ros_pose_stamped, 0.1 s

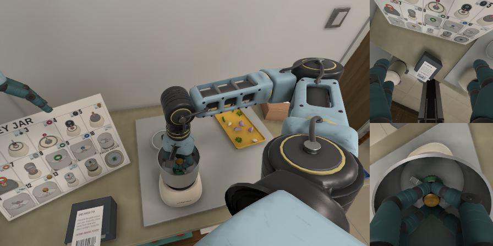R 323 -262 182, 0 0 -100, 86 51 0, 0, tips 19 -6 130, 19 6 131, -19 6 130, -19 -6 130. L 577 0 380, 0 0 -100, 0 -100 0, 112, tips 19 66 131, 19 -66 131, -19 -66 131, -19 66 131. Base. Head -46 46. Camera 109 -61 659, 47 -50 -72, -72 -69 0
right_pose: {position: {x: 0.3228, y: -0.2617, z: 0.1820}, orientation: {x: -0.494, y: -0.869, z: 0.000, w: 0.001}}
right_gripper: {position: 0.0000}
right_thumb: {thumb_x: 0.0185, thumb_y: -0.0064, thumb_z: 0.1303}
right_index: {index_x: 0.0186, index_y: 0.0059, index_z: 0.1306}
right_middle: {middle_x: -0.0186, middle_y: 0.0062, middle_z: 0.1300}
right_ring: {ring_x: -0.0186, ring_y: -0.0064, ring_z: 0.1305}
left_pose: {position: {x: 0.5774, y: 0.0003, z: 0.3804}, orientation: {x: -1.000, y: 0.000, z: 0.001, w: 0.001}}
left_gripper: {position: 0.1117}
left_thumb: {thumb_x: 0.0186, thumb_y: 0.0661, thumb_z: 0.1310}
left_index: {index_x: 0.0186, index_y: -0.0661, index_z: 0.1310}
left_middle: {middle_x: -0.0186, middle_y: -0.0661, middle_z: 0.1310}
left_ring: {ring_x: -0.0186, ring_y: 0.0661, ring_z: 0.1310}
base: {forward: 0.0000, left: 0.0000, turn_left: 0.000}
head: {pan: -0.810, tilt: 0.807}

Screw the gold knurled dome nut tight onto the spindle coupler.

right_pose: {position: {x: 0.3224, y: -0.2612, z: 0.1814}, orientation: {x: -0.628, y: -0.779, z: -0.001, w: 0.002}}
right_gripper: {position: 0.0001}
right_thumb: {thumb_x: 0.0185, thumb_y: -0.0023, thumb_z: 0.1286}
right_index: {index_x: 0.0186, index_y: -0.0016, index_z: 0.1272}
right_middle: {middle_x: -0.0186, middle_y: 0.0001, middle_z: 0.1275}
right_ring: {ring_x: -0.0186, ring_y: 0.0006, ring_z: 0.1277}
left_pose: {position: {x: 0.5773, y: 0.0004, z: 0.3806}, orientation: {x: -1.000, y: 0.000, z: 0.001, w: 0.001}}
base: {forward: 0.0000, left: 0.0001, turn_left: 0.000}
